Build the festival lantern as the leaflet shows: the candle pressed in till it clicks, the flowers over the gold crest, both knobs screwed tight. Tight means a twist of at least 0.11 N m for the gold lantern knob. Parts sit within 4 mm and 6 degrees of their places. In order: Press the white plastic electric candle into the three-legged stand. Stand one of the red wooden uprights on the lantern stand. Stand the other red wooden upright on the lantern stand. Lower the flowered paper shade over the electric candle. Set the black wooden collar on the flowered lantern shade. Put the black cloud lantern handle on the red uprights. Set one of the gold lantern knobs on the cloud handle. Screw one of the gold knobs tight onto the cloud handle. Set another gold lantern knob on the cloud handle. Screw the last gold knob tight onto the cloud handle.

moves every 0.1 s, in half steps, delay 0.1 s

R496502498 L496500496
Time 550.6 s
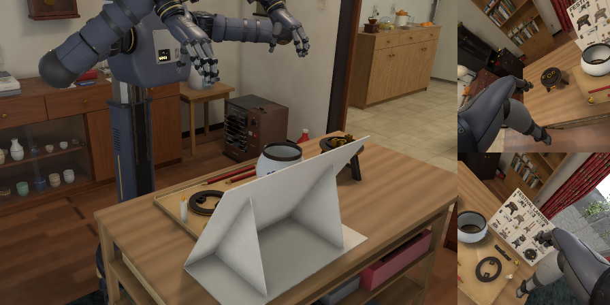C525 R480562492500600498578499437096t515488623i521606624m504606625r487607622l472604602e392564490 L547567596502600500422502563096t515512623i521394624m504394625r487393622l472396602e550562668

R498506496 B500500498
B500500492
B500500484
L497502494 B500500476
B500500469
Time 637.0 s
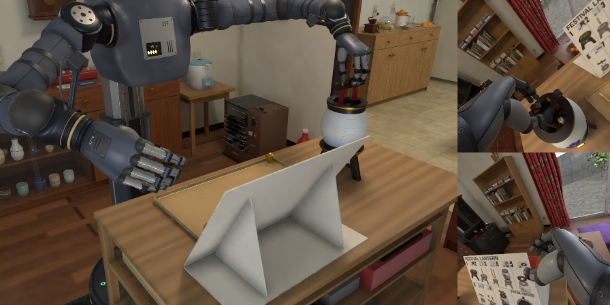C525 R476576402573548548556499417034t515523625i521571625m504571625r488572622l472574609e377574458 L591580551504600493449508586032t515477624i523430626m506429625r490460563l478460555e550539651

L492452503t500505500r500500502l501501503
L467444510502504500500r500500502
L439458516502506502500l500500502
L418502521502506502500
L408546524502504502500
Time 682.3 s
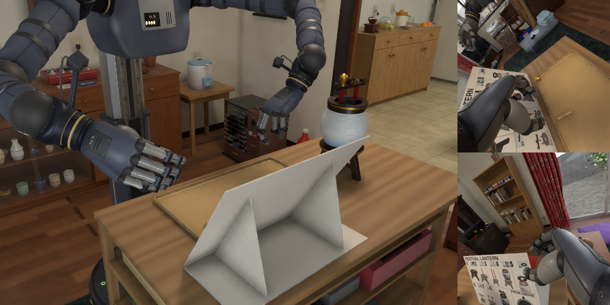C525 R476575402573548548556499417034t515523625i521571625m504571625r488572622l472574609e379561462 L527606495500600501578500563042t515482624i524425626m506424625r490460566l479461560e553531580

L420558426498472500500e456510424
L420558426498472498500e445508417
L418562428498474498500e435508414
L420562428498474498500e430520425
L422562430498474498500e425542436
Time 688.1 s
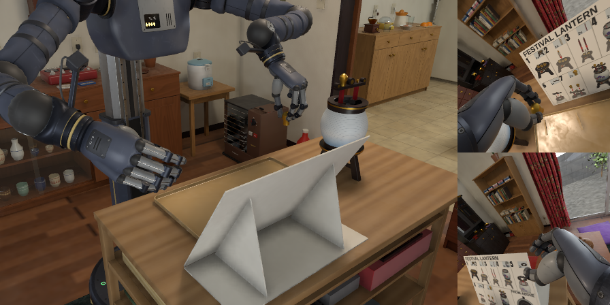C525 R476575402573548549556499417034t515523625i521571625m504571625r488572622l472574609e379562462 L540589505499600498419500558016t515471624i524442626m506439625r490457556l478458551e555543594

L578438568502442502500e514466535
L578438568502442502500e511466531
L576436568502442502500e511456529
L576438568502442502500e511436529
Re500496498 L577436566502442502500e509412529
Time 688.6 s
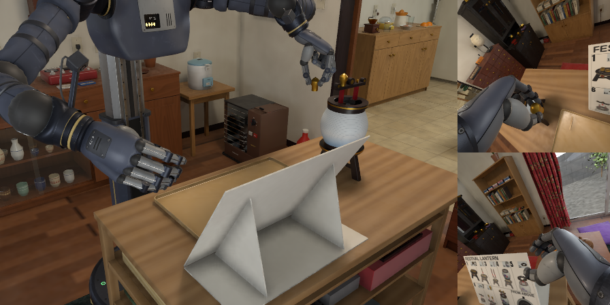C525 R476576402573548548556499417034t515523625i521571625m504571625r488572622l472574609e379562462 L561571523499600497400500508016t515471624i524442626m506439625r490457556l478458551e559535604

Re498496498 L577436566502442502500e505402528
L576436568502442502500e497402528
L576440568502442502500e493412525
L580446570500442500500e488420521
L580472570500444500500e488434515
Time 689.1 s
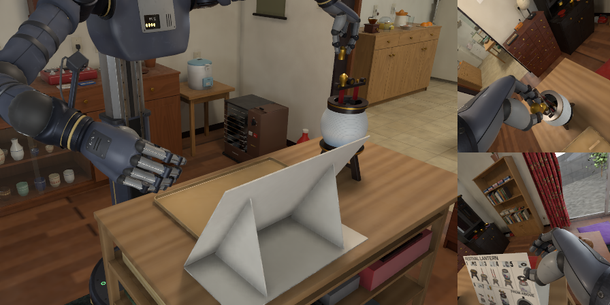C525 R475576402573548548556499417034t515523625i521571625m504571625r488572622l472574609e379562462 L582554542500600497411498454016t515471624i524442626m506439625r490457556l478458551e559511612

L571522563500444500500e490458505
L553564547500446500500e499488486
L529584523502450500500e503516474
L509586507502460498500e506528465
L500570500500478498500
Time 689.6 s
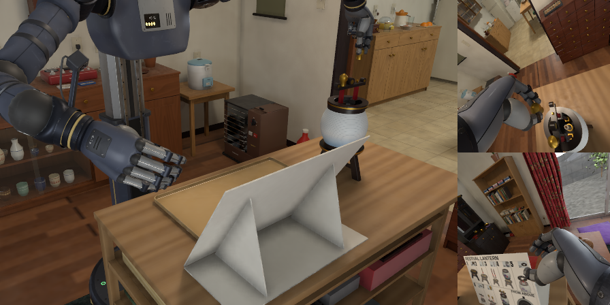C525 R476575402573548548556499417034t515523625i521571625m504571625r488572622l472574609e379562462 L598561556501600497446498416016t515471624i524442626m506439625r490457556l478458551e558504611

L498546498500490500500
L498522500
hold
hold
L500502500
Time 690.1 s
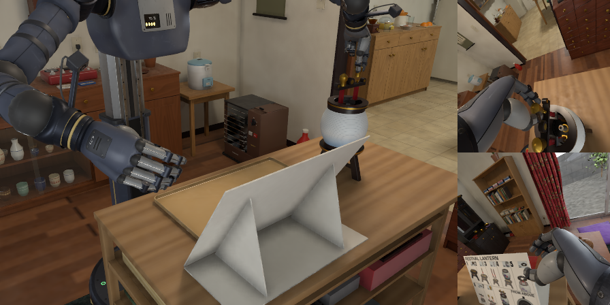C525 R476575402573548548556499417034t515523625i521571625m504571625r488572622l472574609e379562462 L598571556501600498456499410016t515471624i524442626m506439625r490457556l478458551e559509608

L500504498
L500506496
L499508494
L502508496502500502500
L500508498
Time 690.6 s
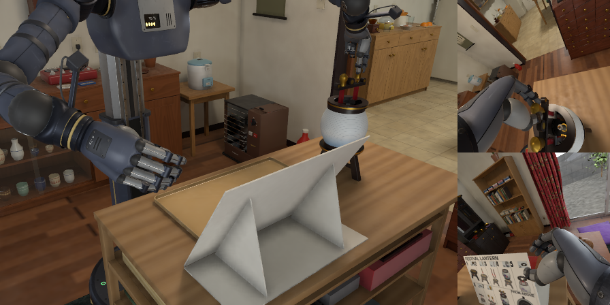C525 R476575402573548548556499417034t515523625i521571625m504571625r488572622l472574609e379562462 L598572555501600498456499410016t515471624i524442626m506439625r490457556l478458551e559509607

L500510500500500500500
L500510502
L500512502
L498512500
L500510498
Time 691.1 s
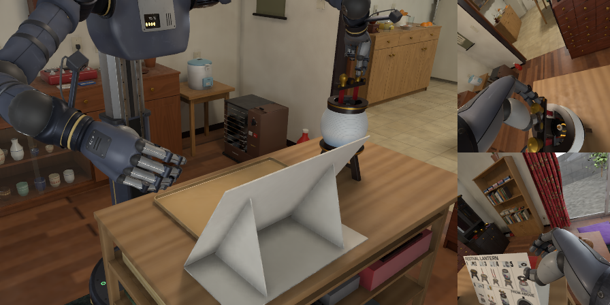C525 R476575402573548548556499417034t515523625i521571625m504571625r488572622l472574609e379562462 L598575555501600498456499410016t515471624i524442626m506439625r490457556l478458551e559511606

L500506498
L500504500
hold
hold
L500504500502522500500t502483495i499509497
L500504500504546502500t502482494i499510496m500506497
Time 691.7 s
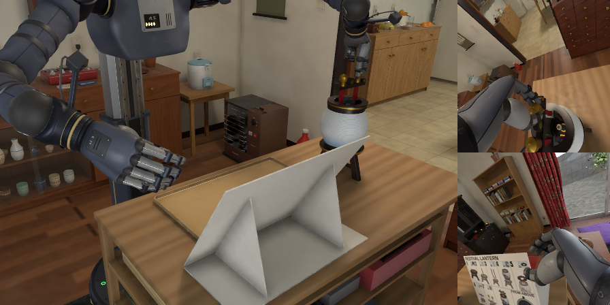C525 R475576402573548548556499417034t515523625i521571625m504571625r488572622l472574609e379562462 L598575555501600499454499411016t515471624i524442626m506439625r490457556l478458551e559511606

L498504502502572502500e498482557
L498504504500590500500m500507497
L497504506500598500500
L496504504500600500500
L498504504500602500500e480504599
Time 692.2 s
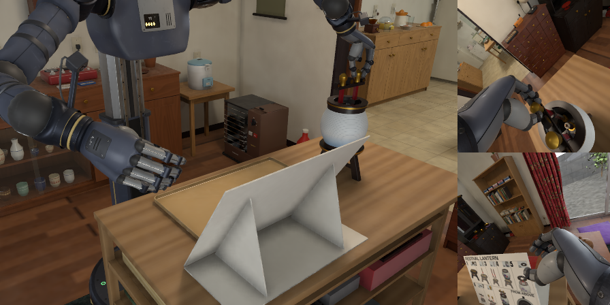C525 R475576402573548549556499417034t515523625i521571625m504571625r488572622l472574609e379562462 L598576556500600500405500468014t515469624i525442626m506438625r490457556l478458551e559509622

L498504502498600500500
L498504502498598500500
L500504502500596500500
L502504502498588500500
L502504502498578500500e485506534
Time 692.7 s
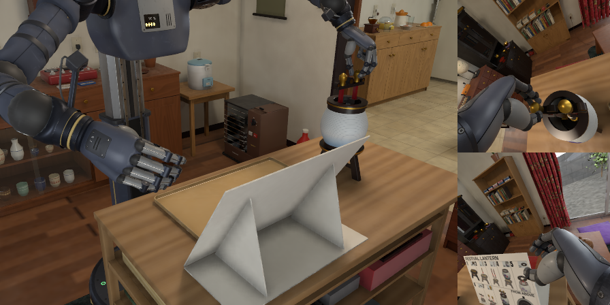C525 R475575402573548548556499417034t515523625i521571625m504571625r488572622l472574609e379562462 L597576556500600501417499556014t515469624i525442626m506438625r490457556l478458551e553514644

L502502502498572500500
L502502500498570500500
L502502500498568500500
L502502500500570500500e510520483
L502502500500578500500e515532472
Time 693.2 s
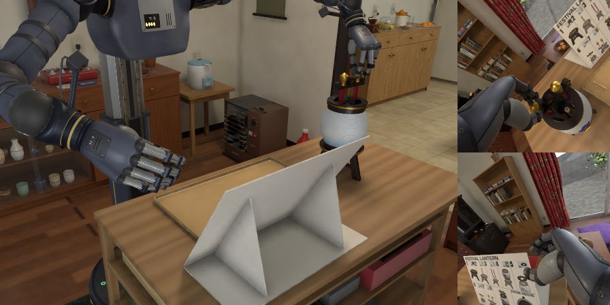C525 R475575402573548548556499417034t515523625i521571625m504571625r488572622l472574609e379562462 L598576556500600500471500596014t515469624i525442626m506438625r490457556l478458551e552516648

L500504500500586500500
L500504500500594500500
L500502498500598500500
L502502498500600500500
L502502498502596500500
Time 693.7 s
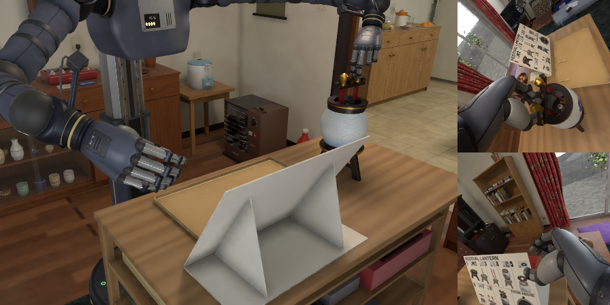C525 R476575402573548548556499417034t515523625i521571625m504571625r488572622l472574609e379562462 L598576556500600499552500585014t515469624i525442626m506438625r490457556l478458551e558522633

L500502500502564500500
L498502500
L498502502502504500500
hold
hold
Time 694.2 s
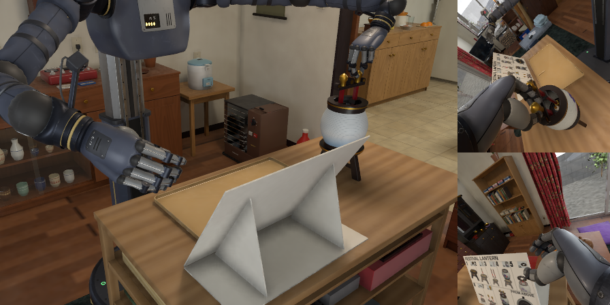C525 R475575402573548548556499417034t515523625i521571625m504571625r488572622l472574609e379562462 L597576556500600499580501560014t515469624i525442626m506438625r490457556l478458551e560524617

hold
hold
L500500500t501489497i497507498m500506498
L500498502500496500500t500497499i499502499m500502499
L500494502500488500500t500501500i500499500m500499500
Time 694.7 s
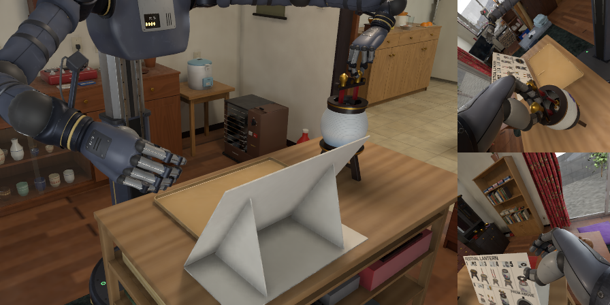C525 R476576402573548548556499417034t515523625i521571625m504571625r488572622l472574609e379562462 L598576556500600500580500560015t515470624i525442626m506438625r490457556l478458551e560524617

L500492500500474500500t500502500i501498500m500498500e498486534
L500494500500440500500t500503500i500497500m500496500e489486572
L500498502500408498500t500504500i500495500m500496500
L498500504500398500500t500506500i499489499m500494500r500501502l500500503
L498500502498398500500t500503501i499491500r500502506l500501504
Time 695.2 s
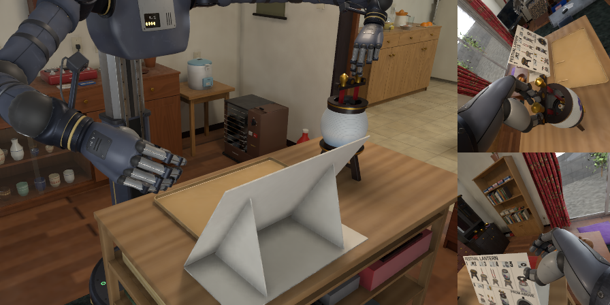C525 R476576402573548549556499417034t515523625i521571625m504571625r488572622l472574609e379562462 L598574556500600501538499592024t515474624i525437626m505433625r490457556l478458551e558522632

Re498496496 L498502498498406500500m501498500r500502504l501503504e473484569
L498502496498418498500i499499500r500502506l501502505
L500502498500424498500r500501505l500500503
L500502500500424500500r500501505l500499503
L498502500500424500500r500500502l501500502
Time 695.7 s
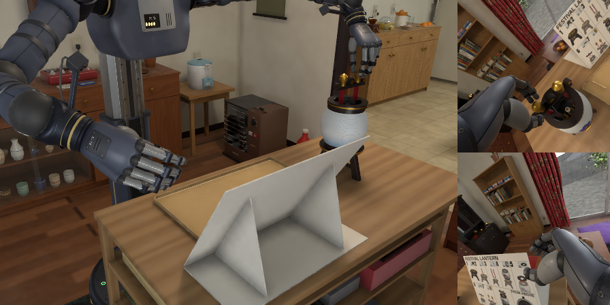C525 R475576402573548549556499417034t515523625i521571625m504571625r488572622l472574609e379562462 L598574556500600501459499591031t515476625i524430625m506430625r490460564l478460558e552520648

L498502500500422500500r500500501l501500501
L500502500498416500500l501501501
L502502498500410500500
L502502498500402500500
L502502498500396500500e526482425
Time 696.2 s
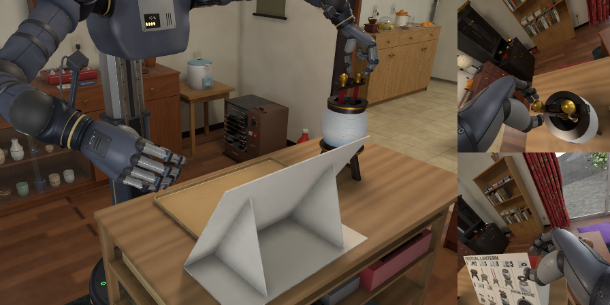C525 R476575402573548548556499417034t515523625i521571625m504571625r488572622l472574609e379562462 L597574556499600500406500535031t515476625i524430625m506430625r490460566l479461560e553519645

L502502498502390500500
L502502500502388500500
L498504498502388502500e517496398
L498504500502390502500
L498502500502418502500
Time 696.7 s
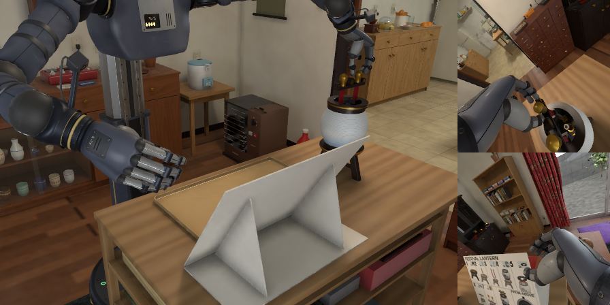C525 R476576402573548548556499417034t515523625i521571625m504571625r488572622l472574609e379562462 L598574556500600499421500438031t515476625i524430625m506430625r490460566l479461560e559517622

L498502500502462502500
L498502500
R498500502
hold
hold
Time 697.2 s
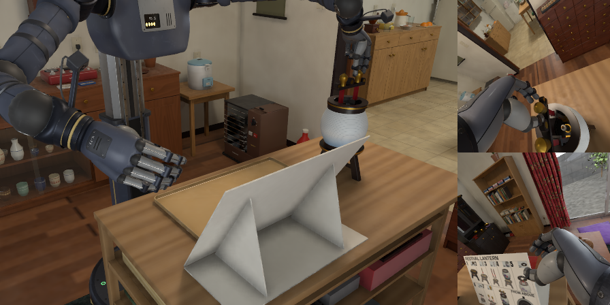C525 R476575402573548548556499417034t515523625i521571625m504571625r488572622l472574609e379562462 L598574556500600500441500420031t515476625i524430625m506430625r490460566l479461560e560518612

L502508498t500493500i500505500m500505500
L504512496
L502510498t500493500i500505500m500506500
Lt500493499i500505500m500506500
Lt500499499i500505500m500506500
